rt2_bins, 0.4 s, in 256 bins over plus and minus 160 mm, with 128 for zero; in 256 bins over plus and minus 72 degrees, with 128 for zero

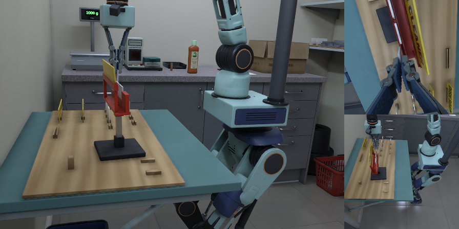R 478 101 260, 0 -1 -100, 100 8 0, 2. Base. Camera 583 1109 380, -27 -93 -26, -96 27 5

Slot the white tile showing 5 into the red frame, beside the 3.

0 130 128 126 128 128 128 255 128 128 128
